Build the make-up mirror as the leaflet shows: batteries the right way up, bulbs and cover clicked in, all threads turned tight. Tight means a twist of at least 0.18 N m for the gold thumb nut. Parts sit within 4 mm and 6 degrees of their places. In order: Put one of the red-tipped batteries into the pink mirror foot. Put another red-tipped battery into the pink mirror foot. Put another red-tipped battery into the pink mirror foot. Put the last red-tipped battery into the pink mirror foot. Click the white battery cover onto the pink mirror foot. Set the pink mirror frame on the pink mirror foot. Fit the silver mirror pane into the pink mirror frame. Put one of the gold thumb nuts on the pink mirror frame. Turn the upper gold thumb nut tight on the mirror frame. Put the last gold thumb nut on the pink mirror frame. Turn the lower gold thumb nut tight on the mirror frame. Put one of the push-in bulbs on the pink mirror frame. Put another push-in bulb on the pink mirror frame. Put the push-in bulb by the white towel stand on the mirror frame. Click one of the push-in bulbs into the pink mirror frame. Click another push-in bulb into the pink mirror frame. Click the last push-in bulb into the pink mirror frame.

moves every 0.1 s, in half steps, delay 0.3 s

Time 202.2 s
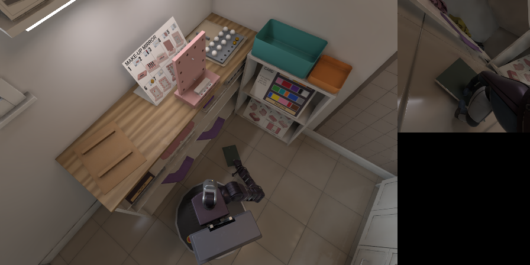C564 R561948385496598518478482596006t514526590i515551592m506538552r491535547l482535543e583866307

R500472502486500497500
R500468498482500497500
R500470494482500497500
R501468492482500497500
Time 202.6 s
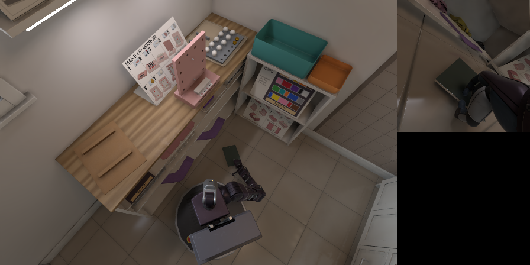C564 R562945386497599513478487597006t514526590i515551592m506538552r491535547l482535543e587863309

R503468490482498497500
R503470488482498495500
R503470488482500495500
R503470486480500496500
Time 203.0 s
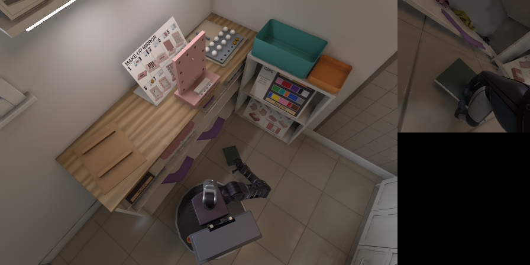C564 R562939383500600500478500597006t514526590i515551592m506538552r491535547l482535543e594854314

R503472482480500496500
R504472480482500497500
R504472478482500497500
R504472478482500497500
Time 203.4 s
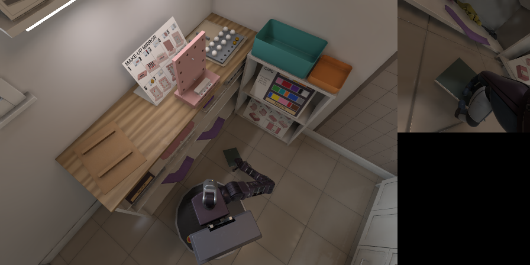C564 R563933380503599486478514596006t514526590i515551592m506538552r491535547l482535543e599846320

R504472476482500497500
R506472474480500496500
R506474472480500496500
R506474470482500495500
